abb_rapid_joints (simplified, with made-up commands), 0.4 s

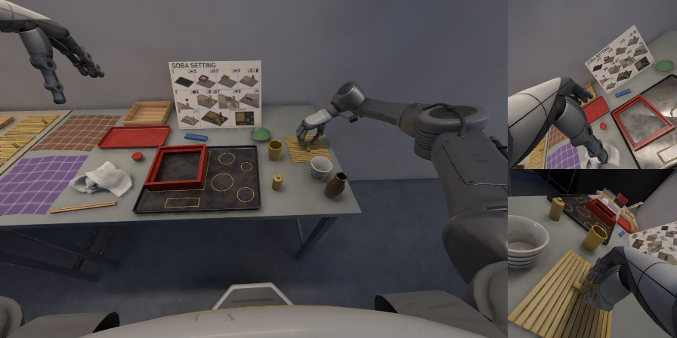R joints 71 50 -92 44 -34 70 79, 717 -278 861, 0 1 -100, -3 100 1, 22, tips 16 34 133, 24 72 135, 7 73 135, -11 75 131. L joints 55 82 -14 129 84 -98 56, 540 353 1213, 0 0 -100, -100 0 0, 104, tips 9 10 133, 25 -112 135, 6 -113 135, -11 -113 131. Torso joints 693. Base. Head -3 50. Camera 133 -4 1387, 64 -3 -77, -5 -100 0
T_ROB_R: MoveAbsJ [71.2,49.9,-91.5,44.3,-34.3,70.3,78.8], v10, fine, tool0;
T_ROB_R: g_MoveTo 22.5;
T_ROB_R: Set_thumb [15.9,33.6,133.0];
T_ROB_R: Set_index [24.4,71.6,134.8];
T_ROB_R: Set_middle [6.6,72.9,134.6];
T_ROB_R: Set_ring [-11.5,74.5,131.2];
T_ROB_L: MoveAbsJ [55.3,82.4,-14.1,129.0,83.8,-98.3,56.0], v10, fine, tool0;
T_ROB_L: g_MoveTo 103.7;
T_ROB_L: Set_thumb [8.8,10.0,133.1];
T_ROB_L: Set_index [24.9,-112.4,134.9];
T_ROB_L: Set_middle [6.5,-112.6,135.3];
T_ROB_L: Set_ring [-11.3,-113.2,131.3];
Set_torso [693.3];
Set_base [0.0,0.0,0.0];
Set_head [-2.9,50.0];

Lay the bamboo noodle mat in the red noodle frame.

T_ROB_R: MoveAbsJ [69.8,49.1,-91.1,43.1,-33.9,69.6,77.2], v40, fine, tool0;
T_ROB_R: g_MoveTo 29.3;
T_ROB_R: Set_thumb [14.9,27.9,134.0];
T_ROB_R: Set_index [24.5,73.3,135.7];
T_ROB_R: Set_middle [6.6,73.7,135.6];
T_ROB_R: Set_ring [-11.5,74.8,131.2];
Set_head [-2.8,50.0];
